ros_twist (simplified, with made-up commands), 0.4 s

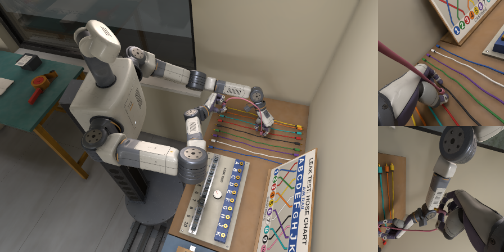R 505 170 268, 88 27 -40, -21 96 20, 0, tips 17 37 103, 23 59 110, 6 46 62, -10 44 56, -22 42 51. L 700 184 34, -15 -13 -98, -80 59 4, 17, tips 15 -24 125, 15 -69 126, 7 -43 74, -10 -40 66, -22 -39 60. Base. Camera 506 -632 1203, -15 57 -81, 99 14 -8

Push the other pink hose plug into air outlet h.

right_twist: {linear: {x: 0.000, y: 0.000, z: 0.000}, angular: {x: 0.00, y: 0.00, z: 0.00}}
right_gripper: {position: 0.000}
right_thumb: {thumb_x: 0.000, thumb_y: 0.000, thumb_z: 0.000}
right_index: {index_x: 0.001, index_y: -0.003, index_z: -0.004}
right_middle: {middle_x: 0.000, middle_y: 0.000, middle_z: 0.000}
right_ring: {ring_x: 0.000, ring_y: 0.000, ring_z: 0.000}
right_little: {little_x: 0.000, little_y: 0.000, little_z: 0.000}
left_twist: {linear: {x: 0.007, y: 0.014, z: 0.003}, angular: {x: -0.21, y: -0.01, z: -0.01}}
left_gripper: {position: 0.017}
left_thumb: {thumb_x: 0.000, thumb_y: 0.000, thumb_z: 0.000}
left_index: {index_x: 0.000, index_y: 0.000, index_z: 0.000}
left_middle: {middle_x: 0.000, middle_y: 0.000, middle_z: 0.000}
left_ring: {ring_x: 0.000, ring_y: 0.000, ring_z: 0.000}
left_little: {little_x: 0.000, little_y: 0.000, little_z: 0.000}
cmd_vel: {linear: {x: 0.000, y: 0.000}, angular: {z: 0.000}}
